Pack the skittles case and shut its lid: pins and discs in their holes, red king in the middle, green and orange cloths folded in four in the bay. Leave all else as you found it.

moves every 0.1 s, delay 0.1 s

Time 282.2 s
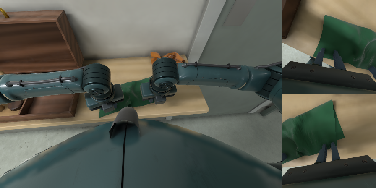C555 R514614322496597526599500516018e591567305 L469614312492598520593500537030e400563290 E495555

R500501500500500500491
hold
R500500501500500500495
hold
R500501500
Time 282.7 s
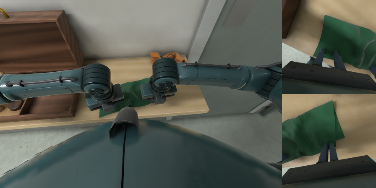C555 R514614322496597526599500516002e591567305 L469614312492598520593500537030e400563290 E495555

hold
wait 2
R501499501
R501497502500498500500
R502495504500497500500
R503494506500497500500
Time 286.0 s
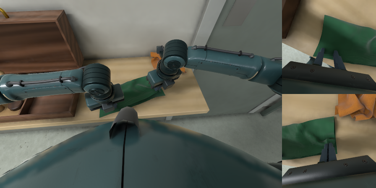C555 R518611334489597524591500542002e597562304 L469614312492598520593500538030e400563290 E495555

R500504499
R501505498
R501505498500500500524
R502503500
R503501501
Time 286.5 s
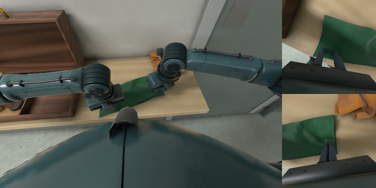C555 R519613334489597524591500542012e597563303 L469614312492598520593500538029e400563290 E495555

R503500501
R501500500
hold
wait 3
R500499500 L500501500500500500504
R500495500 L500499500
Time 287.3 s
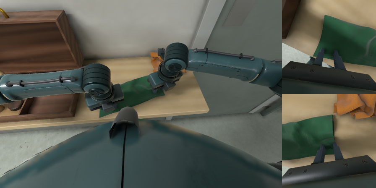C555 R519613334489597524591500542026e598563303 L469614312492598520593500537030e400563290 E495555

R500491500 L500497500
R499486501e497489505 L500495500
R496483503499500499510e495489507 L502493500501500500500
R489485508496501498500 L506493501505500501500
R482490512492503497500 L511495503509500503500
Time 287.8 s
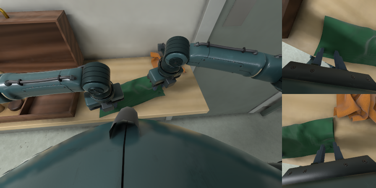C555 R518607335490597522591500542035e595560306 L470612312492597521593500538033e401562291 E495555

R477494516490504495500 L514497503511500505500
R476496517490503495500 L515497503511500505500e522500514
R474497515490503495500 L516497502512500504500e524493516
R473497513490504496500 L516497503511500504500e526488517
R471499509494503497500 L519498503509500504500e529486517
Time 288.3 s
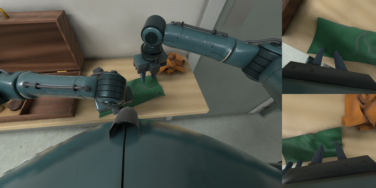C555 R506604342498600505593500536036e574557315 L477610313484591539593500538033e413560299 E495555

R470501505497501499500 L522499504507500503500e532485516
R468503500 L525500504506500502500e533484515
R469503497 L524500504504500502500e533486512
R473502496501500500500 L520500503503500501500e526487509
R481502497 L514500502502500501500e520492505
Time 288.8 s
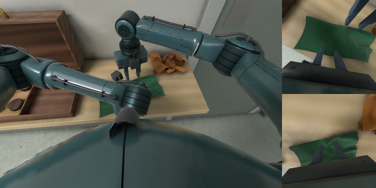C555 R490605343500600499594500535036e558557317 L489610316480585549593501538033e430553306 E495555

R490501499 L508500501e510495503
hold
hold
hold
hold
R500503500 L500501501501500500500
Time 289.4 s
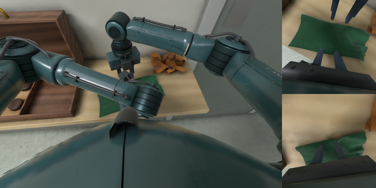C555 R486605343500600500594500535036e555557317 L492610316479584550593501538033e433551307 E495555

R499506499 L500502501
R499510499 L500504501500500500500
R500512499 L500505501
R500514498 L499505502
R500513498 L500505502
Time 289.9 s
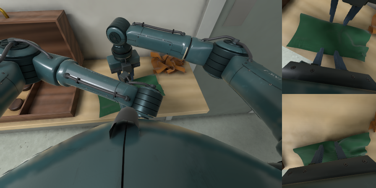C555 R486610342500600500594500535036e555559316 L492612317479584551593500538033e433552306 E495555

R500510499 L500504501
R500508500 L500503501
hold
hold
hold
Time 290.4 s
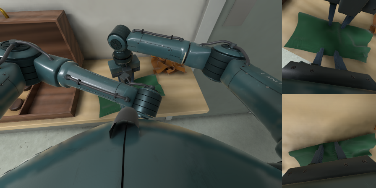C555 R486613342500600500594500535036e555561315 L492613317479584551593500538033e433553306 E495555

R500501500 L500501499
R500502500 L501502498
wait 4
R500501500 L500501500
hold
hold
